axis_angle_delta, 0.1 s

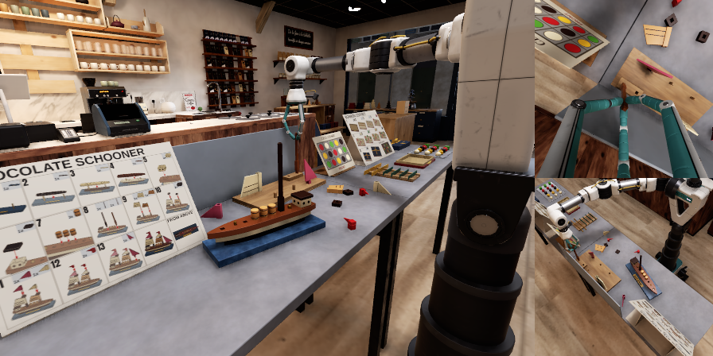R 709 -412 200, 0 0 -100, -4 100 0, 5, tips 0 -8 198, 9 5 199, -8 4 199. Base. Camera -13 535 386, 66 -69 -30, -73 -68 -3

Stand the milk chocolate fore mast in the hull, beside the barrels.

position: -0.3 0.6 2.8; rotation: 0.06 0.07 1.00 1.0; gripper: 0.0; thumb: 0.0 0.9 -0.4; index: -1.4 -0.7 -0.6; middle: 1.3 -0.7 -0.6
base: 0.0 0.0 0.0
